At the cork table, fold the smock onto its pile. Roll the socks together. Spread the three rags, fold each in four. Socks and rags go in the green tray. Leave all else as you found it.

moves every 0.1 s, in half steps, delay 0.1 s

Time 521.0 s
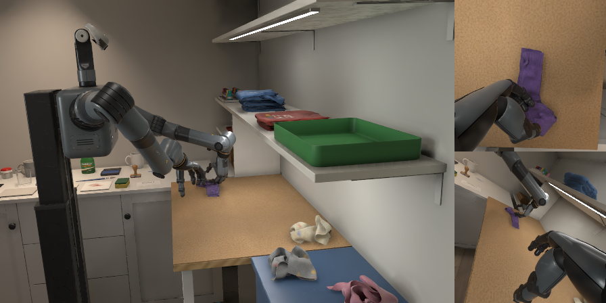C512 R458616627508598515547483587081t517498624i528595624m506595625r483595621e419525529 L475640748440553559462415537038t517480623i526426625m506426625r485426621e411574746

L517476485494500494500
L513468489489500487500
L502464498483500483500i500499500
L494466506479498479500
L491474509478498476500e449488545
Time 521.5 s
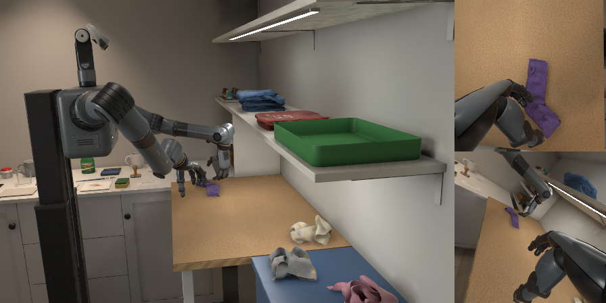C512 R458616627508598515547483587081t517498624i528595624m506595625r483595621e419525528 L478632745446566553453424546060t517492623i527415625m506415625r484415621e409573749

L491480509478498476500
L491484509477498478500
L489488509475498478500
L487492511478498476500
L485496513478498476500
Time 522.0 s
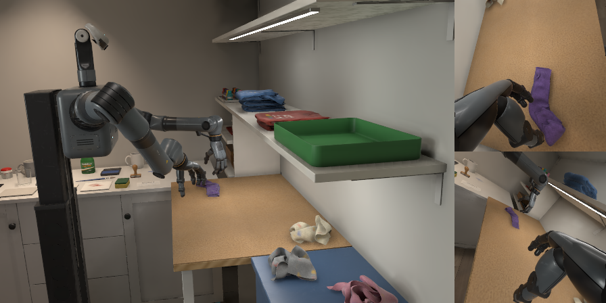C512 R458616627508598515547483587081t517498624i528595624m506595625r483595621e419525529 L476628747461584537439446558060t517492623i527415625m506415625r484415621e394571760

L485500513478498476500
L485500513478498476500
L485502515478498476500
L483502517478498476500
L481504517478500476500
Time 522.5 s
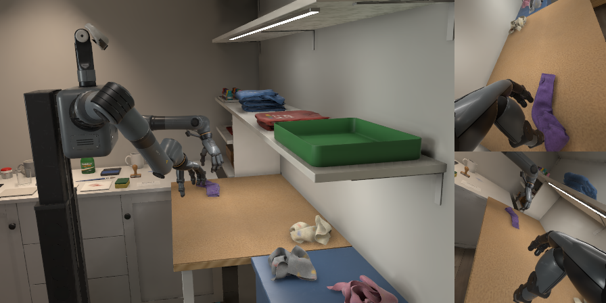C512 R458616627508598515547483587081t517498624i528595624m506595625r483595621e419525528 L472628750484597515429478566060t517492623i527415625m506415625r484415621e378571764

L481506517478500476500
L481508519480498477500
L481510519481498481500
L483510515485500485500
L489508511489500487500
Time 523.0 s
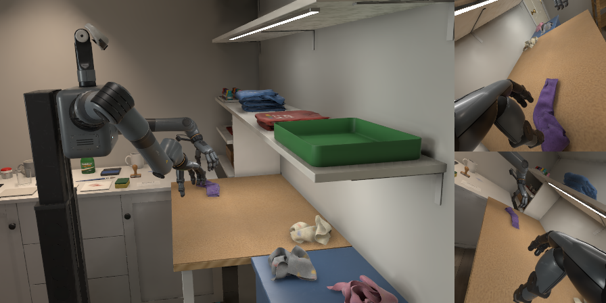C512 R458616627508598515547483587081t517498624i528595624m506595625r483595621e419525528 L468630754505600496427506568060t517492623i527415625m506415625r484415621e363573764

L491506507493498491500
L496504504496500496500
L498500500
hold
L500500500
hold
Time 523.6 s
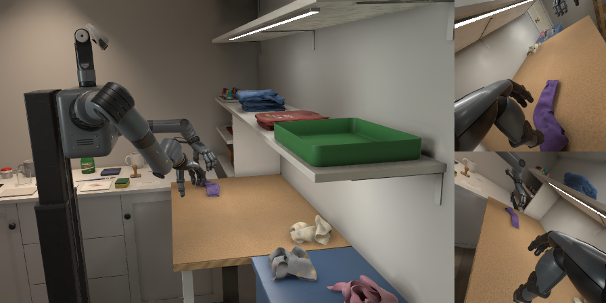C512 R458616627508598515547483587081t517498624i528595624m506595625r483595621e419525529 L467631755510599491427514567060t517492623i527415625m506415625r484415621e359576763

L498500502
L496502504
L492502505
L489504509498500500500
L487504511
L485506513
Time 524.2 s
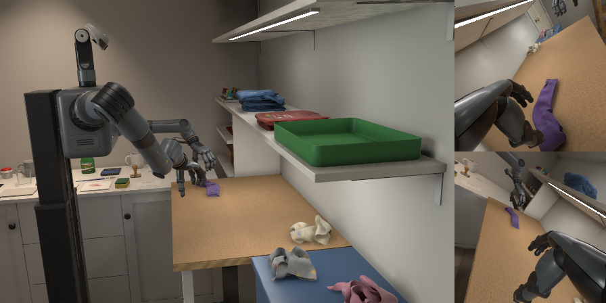C512 R458616627508598515547483587081t517498624i528595624m506595625r483595621e419525529 L465631757511599491427514567060t517492623i527415625m506415625r484415621e358576763

L483506513
L483508513
L485508513
L485510513
L485512511
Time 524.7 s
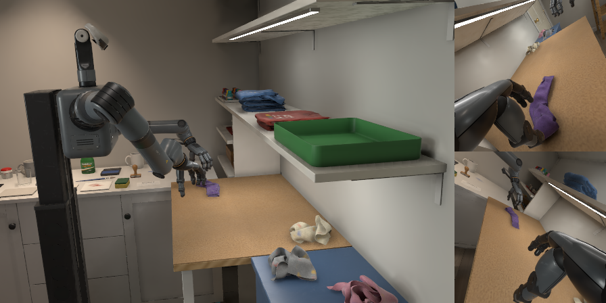C512 R458616627508598515547483587081t517498624i528595624m506595625r483595621e419525529 L461633760511599490427514567060t517492623i527415625m506415625r484415621e355575762

L485512511498500500500
L487512511
L487514511
L489516509
L489518507
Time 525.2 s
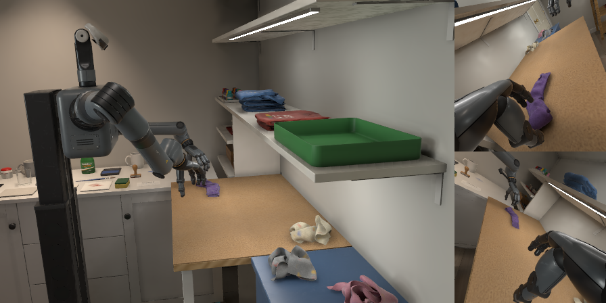C512 R458616627508598515547483587081t517498624i528595624m506595625r483595621e419525529 L457637763511599489427515567060t517492623i527415625m506415625r484415621e353576762

L492520505
L494520504
L498520502
L500520500
L502520496
